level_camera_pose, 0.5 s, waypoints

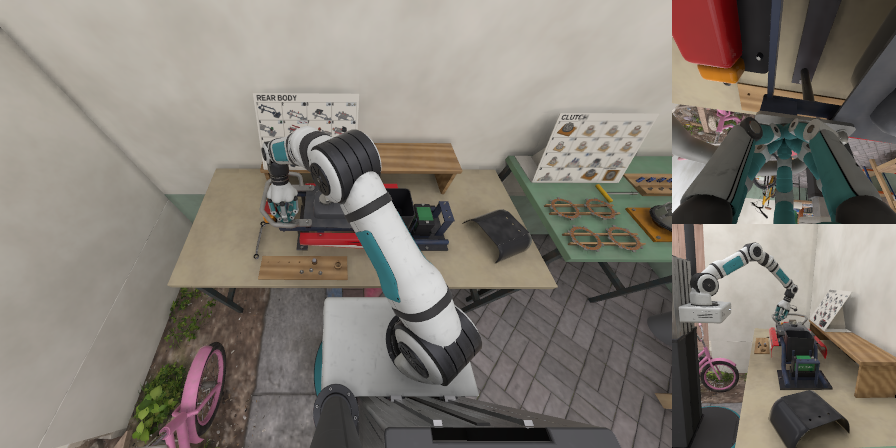R -189 705 482, 0 93 -37, 70 -26 -66, 5, tips 0 -11 144, 10 -4 145, 6 8 146, -6 9 147, -10 -1 147. Base. Head 0 57. Camera 906, 0 84 54, 100 0 0
R453676371500593463570474434005t500500500i500500500m500500500r500500500l500500500 B500500500 E500500

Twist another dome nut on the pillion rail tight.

R453676370500593463583479449013t500495500i505498500m503503499r498503499l496498499
